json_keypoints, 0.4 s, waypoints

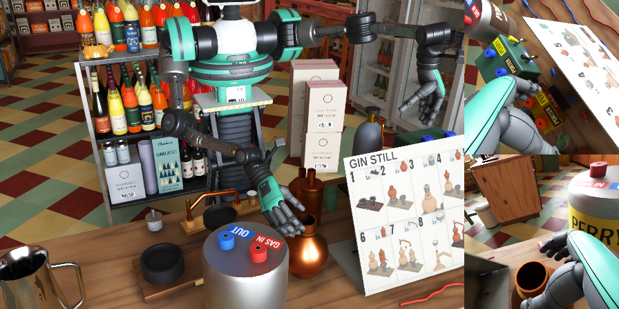R 660 -23 175, 34 64 -68, 89 -46 1, 79, tips 15 -1 125, 21 93 125, 4 93 125, -12 94 122, -27 87 109. L 587 356 385, -4 -49 -87, 4 -87 49, 96, tips 15 12 123, 21 -106 124, 4 -106 125, -13 -107 122, -28 -104 102. Base. Camera 1425 -421 811, -85 24 -46, 29 96 -3
{"right": {"points": [618.5, -100.4, 257.1, 616.2, -0.4, 174.5, 703.4, -46.1, 175.4], "thumb": [15.3, -0.7, 124.8], "index": [21.1, 92.7, 125.4], "middle": [4.1, 92.9, 125.3], "ring": [-12.4, 94.2, 121.6], "little": [-27.2, 86.8, 108.6]}, "left": {"points": [591.9, 415.0, 489.7, 589.3, 305.6, 413.7, 584.2, 406.5, 356.9], "thumb": [15.1, 12.0, 123.1], "index": [21.1, -105.7, 124.2], "middle": [4.0, -106.2, 125.3], "ring": [-12.5, -106.9, 121.5], "little": [-28.1, -104.4, 102.2]}, "base": [0.0, 0.0, 0.000]}

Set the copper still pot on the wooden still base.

{"right": {"points": [626.1, -87.8, 237.4, 628.5, 10.1, 155.5, 705.3, -30.3, 155.5], "thumb": [15.4, 3.6, 124.8], "index": [21.0, 84.7, 125.4], "middle": [4.1, 85.0, 125.3], "ring": [-12.4, 86.2, 121.6], "little": [-27.2, 77.5, 108.9]}, "base": [0.1, 0.0, 0.000]}
